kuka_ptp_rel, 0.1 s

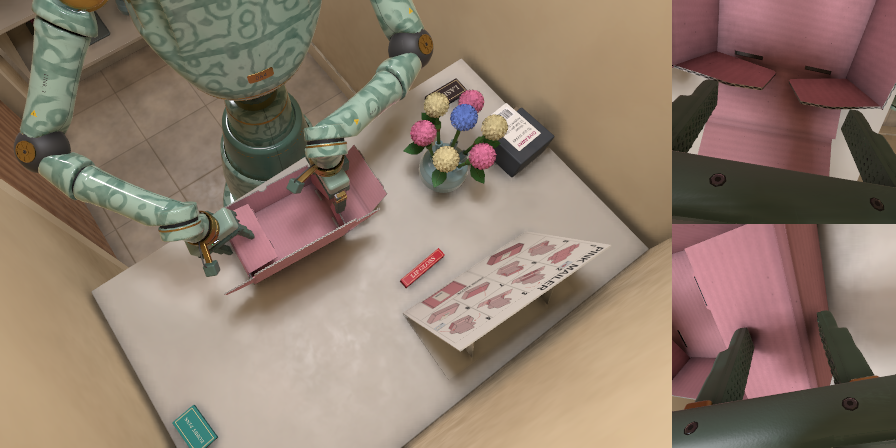R joints 40 44 -58 97 92 -82 59, 428 -190 83, 3 36 -93, 9 -93 -35, 52. L joints 49 15 -67 93 89 -122 22, 405 40 110, 0 -1 -100, -100 -8 0, 100. Torso joints 441. Base. Camera 851 -132 1148, -33 14 -94, 42 91 -1

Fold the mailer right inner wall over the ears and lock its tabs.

R: GRIP(52.1)
L: PTP_REL {A1 -0.33, A2 -0.10, A3 0.02, A4 -0.40, A5 -0.66, A6 0.51, A7 -0.35}
